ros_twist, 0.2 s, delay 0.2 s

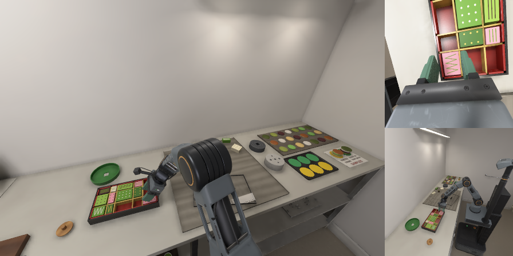R 495 208 80, 3 62 -78, 100 -4 0, 48. Base. Head -18 31. Camera 25 138 691, 81 -27 -51, -31 -95 0

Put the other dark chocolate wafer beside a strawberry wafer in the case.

twist: {linear: {x: -0.002, y: 0.000, z: 0.033}, angular: {x: 0.00, y: 0.00, z: 0.00}}
gripper: {position: 0.048}
cmd_vel: {linear: {x: 0.000, y: 0.000}, angular: {z: 0.00}}
head: {pan: 0.00, tilt: 0.00}
